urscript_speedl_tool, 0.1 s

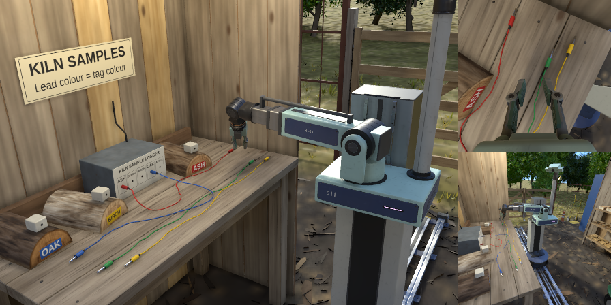R 24 703 1837, 5 89 46, 99 1 -12, 34. Base. Camera 1680, -1 37 93, 100 4 0

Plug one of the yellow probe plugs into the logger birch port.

speedl(in_tool([0.110, 0.178, 0.096, -0.30, 0.01, 0.65]), a=5)
rq_move(165)
set_base([0.000, 0.000, 0.00])
